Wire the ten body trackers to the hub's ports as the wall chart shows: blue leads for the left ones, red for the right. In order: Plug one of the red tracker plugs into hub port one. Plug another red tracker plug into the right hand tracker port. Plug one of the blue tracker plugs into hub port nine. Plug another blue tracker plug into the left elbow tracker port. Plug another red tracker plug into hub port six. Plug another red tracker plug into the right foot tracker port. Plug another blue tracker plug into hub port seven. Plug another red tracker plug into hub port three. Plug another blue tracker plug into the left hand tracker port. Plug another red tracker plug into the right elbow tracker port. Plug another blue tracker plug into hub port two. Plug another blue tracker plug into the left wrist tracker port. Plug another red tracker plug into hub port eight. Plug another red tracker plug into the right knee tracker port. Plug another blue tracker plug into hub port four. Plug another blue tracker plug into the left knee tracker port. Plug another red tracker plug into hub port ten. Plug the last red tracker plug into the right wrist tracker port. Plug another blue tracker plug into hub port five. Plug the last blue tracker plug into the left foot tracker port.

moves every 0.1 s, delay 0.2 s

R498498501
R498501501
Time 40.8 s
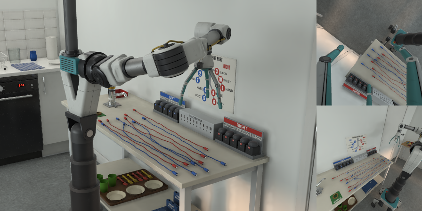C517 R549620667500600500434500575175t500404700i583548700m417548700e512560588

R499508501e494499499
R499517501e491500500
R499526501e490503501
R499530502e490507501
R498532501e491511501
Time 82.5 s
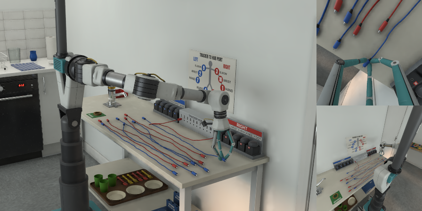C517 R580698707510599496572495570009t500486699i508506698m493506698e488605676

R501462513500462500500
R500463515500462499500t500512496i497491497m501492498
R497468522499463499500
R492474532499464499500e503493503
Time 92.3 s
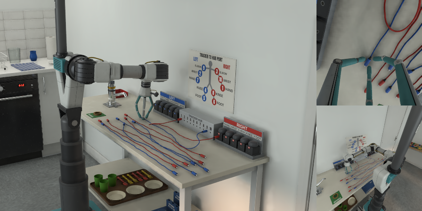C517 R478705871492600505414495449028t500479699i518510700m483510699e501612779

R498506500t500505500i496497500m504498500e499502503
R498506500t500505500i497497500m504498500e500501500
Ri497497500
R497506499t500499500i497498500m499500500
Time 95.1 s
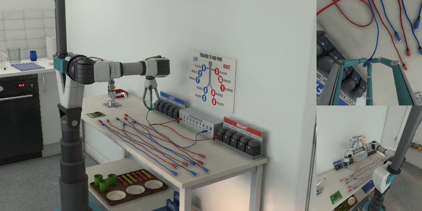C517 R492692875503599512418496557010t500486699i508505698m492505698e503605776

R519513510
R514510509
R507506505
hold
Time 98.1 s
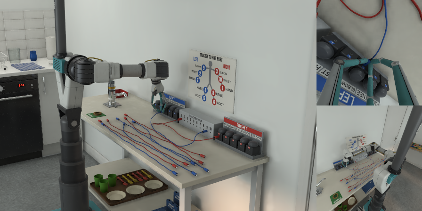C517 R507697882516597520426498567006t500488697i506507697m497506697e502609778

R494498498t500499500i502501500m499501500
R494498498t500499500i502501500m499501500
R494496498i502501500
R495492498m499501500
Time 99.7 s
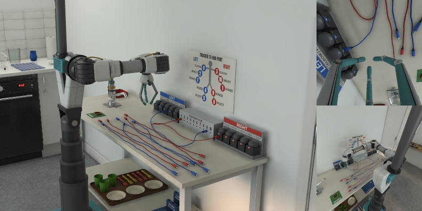C517 R481683883500598519401497514028t500480699i518510699m482510699e501600780

R454498511494461500500
R453499511494461500500
R455505510495465500500
R457512509496471499500
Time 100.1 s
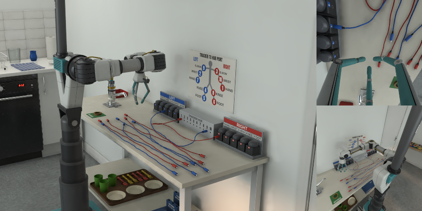C517 R466683885493599511405496470028t500480699i518510699m482510699e496600790

R462522507498480499500
R468530506499488499500e486515519
R476530504
R483524503
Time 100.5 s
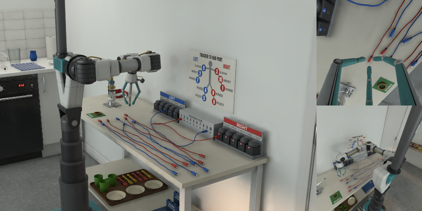C517 R453689887492600505416496446028t500480699i518510699m482510699e490603798

R489514502
R494506501500500500500
hold
hold
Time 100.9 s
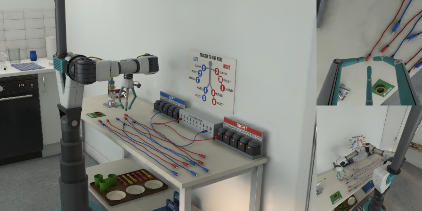C517 R449695888492600505417496445028t500480699i518510699m482510699e488606800

hold
R498504500
R498509500
R499517500
R499521500
R499522500
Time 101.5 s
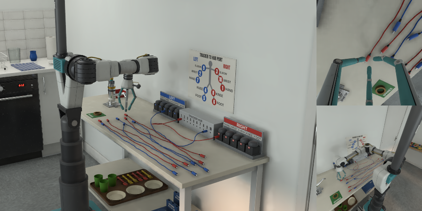C517 R449697888491600505417495445028t500480699i518510699m482510699e488608800

R499519500
R499514500
R499510500t500503500i498499500m502499500
R498508500t500505500i496498500m504498500
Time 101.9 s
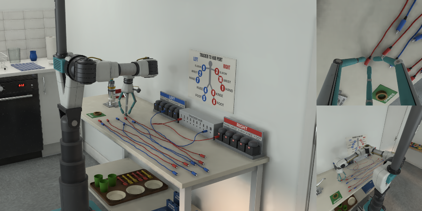C517 R449704888491600505417495445028t500480699i518510699m482510699e487612801

R498506501t500505500
R498506500t500505500i496497500m503498500
R498507500t500504500m503498500
Rt500504500i497497500m504498500
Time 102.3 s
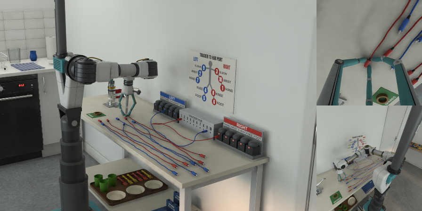C517 R449706888492600505417496445021t500484699i515509699m486509699e487613801

Rt500499500i497498501m499500500
hold
Rt500500501i501500500m501498499
Rt500506499i496497499m509494498
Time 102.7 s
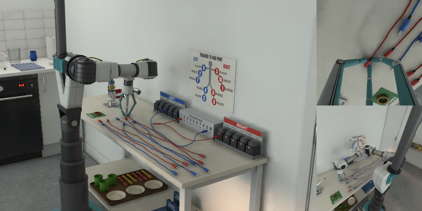C517 R449706888492600505417496445017t500486699i511507699m486509700e487613801

R497506500t500511497i490494496m515491495
R497504499t500513496i486490494m517490494
R496502499m512490495
R496498499i488490494m507490496
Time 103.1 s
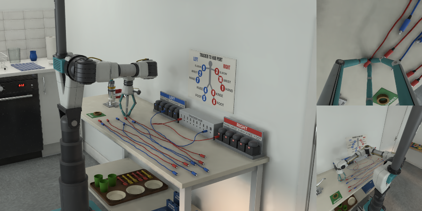C517 R450706888492600505417496445011t500487698i509507698m492507698e487613801

R497493499499501501500m505490496
R500485499500505501500e504489496
R506476498500511500500t500512496i493491497m503492498
R512467497501519500500t500510497i497492499m501493499
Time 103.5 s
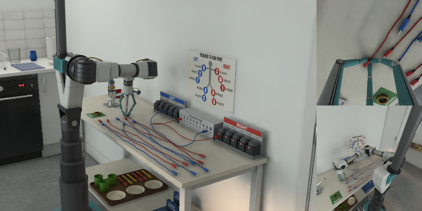C517 R449705888492600505416495445009t500486699i507506697m493506698e487612801

R518462495501528500500
R521457494501534500500t500511496i497491497
R524456493500537500500i497491497
R526458489500536500500e514475479
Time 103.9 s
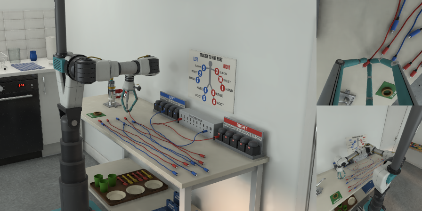C517 R452697888492599507408496461010t500486699i507506698m492506698e490607798

R531464483500534500500e517477472
R537475471501528500500t500512496i498491497m500493498e522483462
R544485460501523500500e525488453
R550495450500519500500
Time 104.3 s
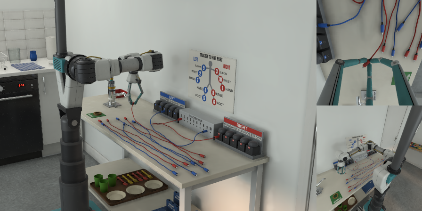C517 R463683884496599511400496504010t500486699i508505698m492506698e497598788

R553499444500517500500
R554503441500515500500
R555503440500515500500e519502434
R555504440499515500500e515501433
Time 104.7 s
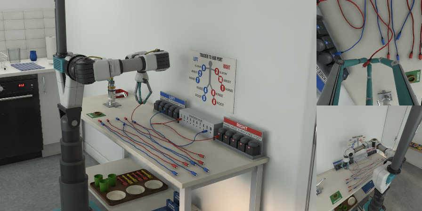C517 R480681868499599512404496526010t500486699i508505697m492505698e506597768

R555504440499515499500e510500435
R555504440499514499500e507502435
R555503441500514499500e503500436
R555504440500514499500
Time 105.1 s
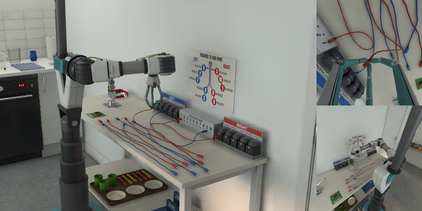C517 R498682849501599512409496542010t500486699i508505697m492505698e510597747

R555503441500515499500
R555504440499515499500
R555503441500515499500
R555503442500514499500e491502451
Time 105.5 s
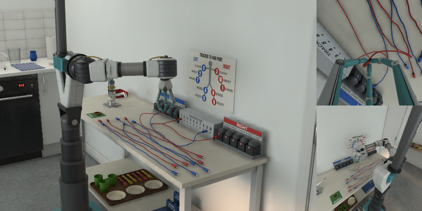C517 R517684829503599512417496556010t500486699i508505697m492505698e510598728

R552505446500514499500
R545511457500511499500
R538517471499509499500t501512496m499493500
R529525486
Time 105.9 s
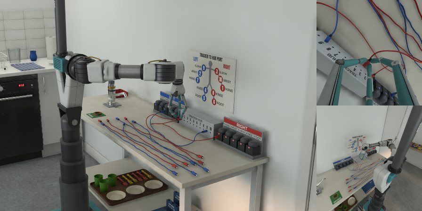C517 R535685811506599512427496568010t500486699i508505697m492505698e507599714

R521528498
R513525504
R508518505
R504510503
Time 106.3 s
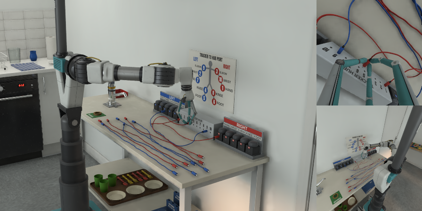C517 R545693806506599511431497572010t500486699i508505697m491505698e507603715

hold
hold
R499499501501500500500
hold
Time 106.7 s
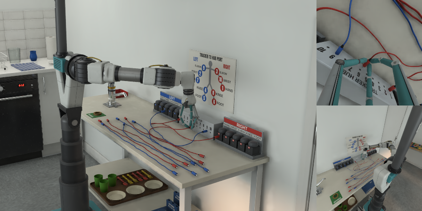C517 R547697807507599511431497572010t500486699i508505697m491505698e508604716

hold
hold
R501499502500501499500t501516494i495490497m503491497
R504499504500502499500t501523491i486484492m513484492
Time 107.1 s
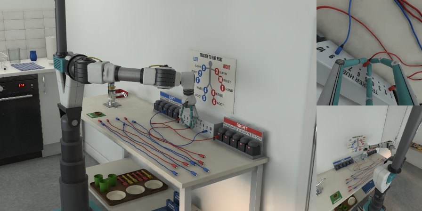C517 R547697807507599512431496572010t500486699i508505697m491505698e508604716

R505499504t501527489i482480490m518481490
R504499504t501527489i482480489m517482490
R503499503i483480490m516482491
R503499503501500499500t501527488i484480490m515482491
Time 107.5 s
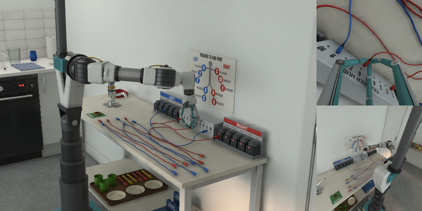C517 R549697808508599512432497573007t500486698i506505697m493505698e508605717

R503498503502499497500
R503498503503497496500
R503498504503496495500t501531486i480478487m517480489
R504497505504495494500t501534484i476475484m521477486e499499494
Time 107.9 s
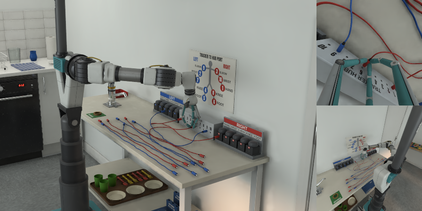C517 R550697809509599513432497573007t500487698i506505697m493505698e508605717

R504497505504495494500t501537482i472473481m524475484
R506496506504496494500t501533485
R507496506504496494500t501533485i473472481m523476485
R508495508504497495500t501533485m522476485
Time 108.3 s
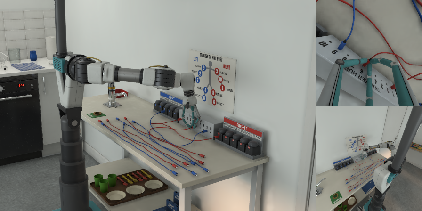C517 R551698810513598517428498570006t500487698i506505697m494504697e507605715

R508495508503497496500
Rt500532486i465479479m533480479
hold
hold
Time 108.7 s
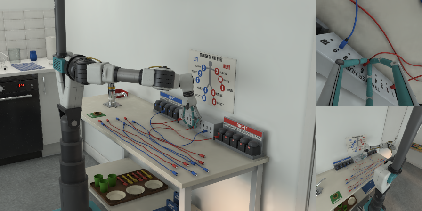C517 R552698810516597520426499567006t500487698i507505697m496504697e507605713

hold
R500496504
R497497502t500523491i474482486m523483486
R495497500t500508497i491494496m508494496
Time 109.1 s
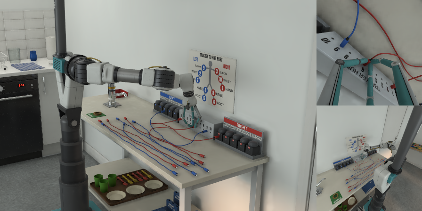C517 R552697810517597520426499567006t500488697i506507697m497506697e507605713

R494497500t500499500i501500500m500501500
R493497499t500499500i502501500m499501500
Rt500499500m499502500
R494496499i502501500m499501500
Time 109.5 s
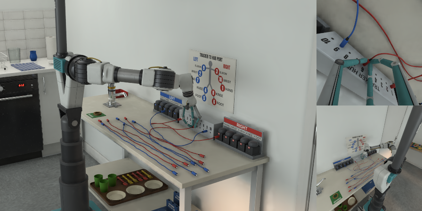C517 R552697810517596521426499567008t500485698i507507698m496506697e507605712

R495494499t500501499i501501500
R494488498
R493481497
R491472495t500499501i503501501m496501501
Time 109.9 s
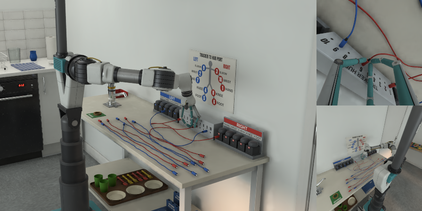C517 R550696810518596521425499567011t500485697i509508698m495507697e506605710

R489467494i505501501m493502501
R490469494t500498502m492502502
R491475496i504500501m494501501
R494484498t500499501m496500501
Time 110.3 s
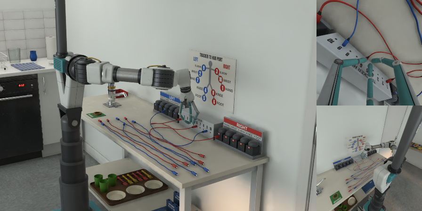C517 R548688808518596521425499567017t500484698i512509698m490508698e505602707

hold
Rt500499500
hold
hold
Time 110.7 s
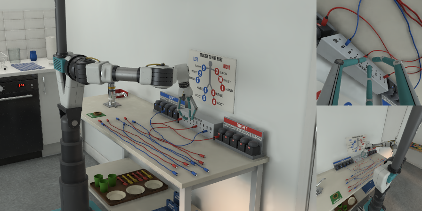C517 R546683807518596521425499567022t500483699i515509699m485509699e505601706

B500497500
B501488500
B502479500
B502479500
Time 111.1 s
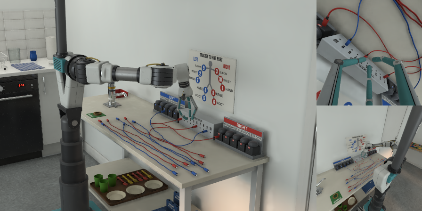C517 R547683807518596521425500567022t500482699i515509699m485509699e506601704

hold
hold
hold
hold
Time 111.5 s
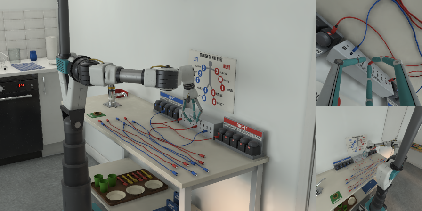C517 R552684799517596522426498567022t500482699i515509699m485509699e509601699

hold
hold
hold
R500499493500504500500t500497500i503502500m497502500 B500500500
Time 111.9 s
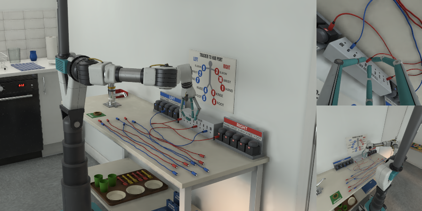C517 R550683803518596521425499567022t500482699i515509699m485509699e509601701

R500499487500510501500
R500498477499519502500
R501498466498528503500
R502498457498534503500
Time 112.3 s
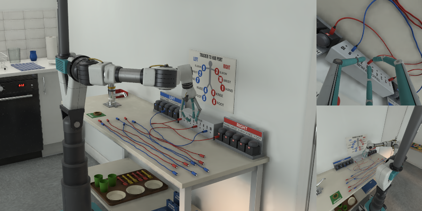C517 R551683798518596519432499573029t500479699i518510699m482510699e508601698

R503499452499538503500
R503498450499540504500
R503499449499541504500e488499476
R504499448500541505500e487498476
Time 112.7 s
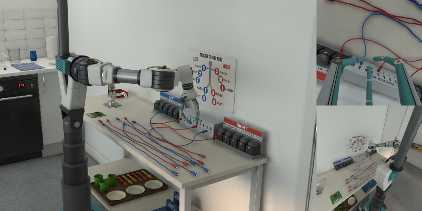C517 R552683783520597510466498594029t500479699i518510699m482511699e505601691

R504499448500541504500
R504498448501541504500
R504498448501541504500
R505499448502541504500
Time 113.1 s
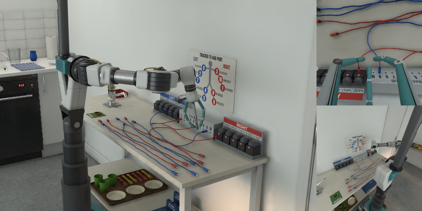C517 R554683766518598501511497599029t500479699i518510699m482511699e500601683

R505499448502541504500
R505499448502540503500
R504500448502540503500
R504504450502536502500
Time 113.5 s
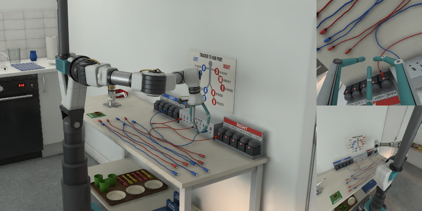C517 R556683749513599497554496584029t500479699i518510699m482511699e495602675

R503511453502530502500
R502521459502521501500
R502529465501513500500e488504487
R501529475e492501491
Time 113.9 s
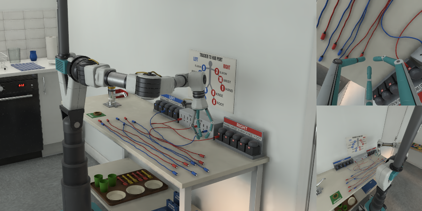C517 R557686735509599495579496561029t500479699i518511699m482511699e491603670

R501523483e494503495
R500514491e497503497
R499506496e499502499
hold
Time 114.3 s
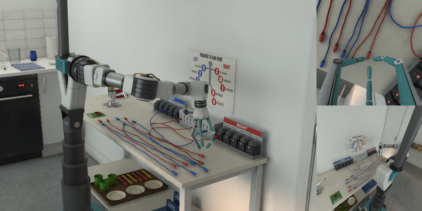C517 R558695726509600495584495555029t500479699i518511699m482511699e487604666

hold
hold
R497503501500497500500
R496508502500494500500
R495515504500489500500
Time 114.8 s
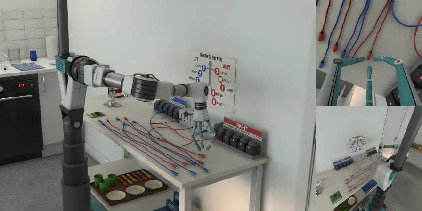C517 R558696726509599495584495555029t500479699i518511699m482511699e487604666

R494519505500487500500
R495520505500488500500
R496517503500492500500
R497513502
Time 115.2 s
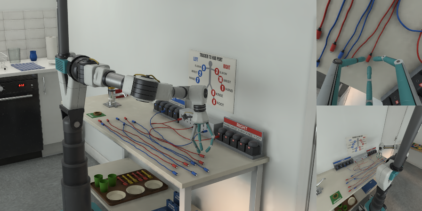C517 R557701727509600496577495564029t500479699i518511699m482511699e487605666

R498509500t500502500i498499500m502499500
R498507500t500505500i496498500m503498500
R499505500m503498500
R498505500t500504500i497498500m503498500
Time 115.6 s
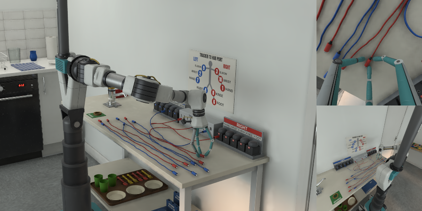C517 R556706727509600497573495568027t500480699i517510699m483510699e488606667

R499506500t500504500i497498500m503498500
Rm503498500
Ri497498501m504498501
Rt500504501i498498501m499500500
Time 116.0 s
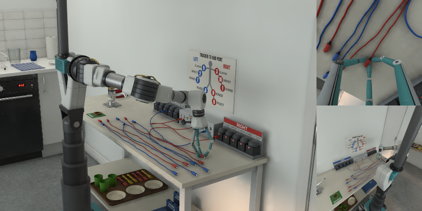C517 R556706727509600497573495568018t500484699i513508699m487508699e488606667

Rt500499501i497498501m499500500
Ri501500500
Rt500504499i495496498m509495498
R499504499t500510497i489493496m515491495
